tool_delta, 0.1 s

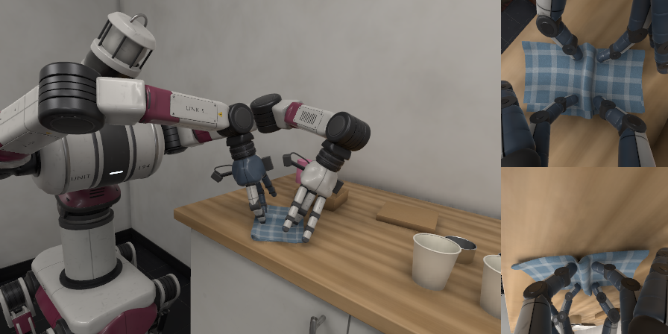R 44 296 693, 34 94 -5, 15 0 99, 21, tips 0 -20 145, 23 102 130, 0 19 146, -23 101 131. L 119 296 678, -41 91 7, 15 -1 99, 22, tips 0 22 145, 23 -103 129, 0 -17 146, -23 -103 129. Camera 315, 1 25 97, 100 -5 0

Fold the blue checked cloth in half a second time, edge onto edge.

R500500501500500500492t500505500i500500500m500496500r500502499 L499499502500500500490t500494499i500500500m500505500r500500500
